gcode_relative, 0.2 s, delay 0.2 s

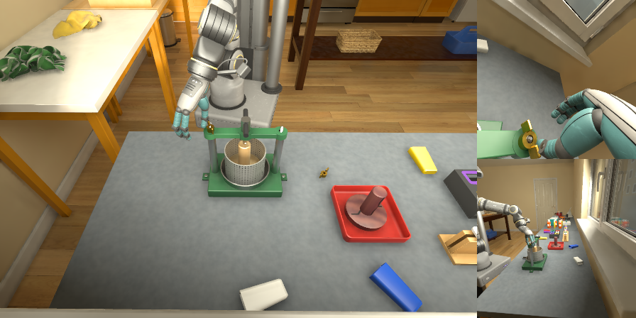R 469 51 195, -1 1 -100, 91 -42 -1, 38, tips 15 17 104, 18 67 106, 4 68 105. Base. Camera 868 257 576, -65 -17 -74, -25 97 0

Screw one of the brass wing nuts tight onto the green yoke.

G91 G1 X4.4 Y4.0 Z-1.2 A-0.1 B0.0 C-0.2 S44.2
M100 (thumb) -0.6 -3.7 -0.3
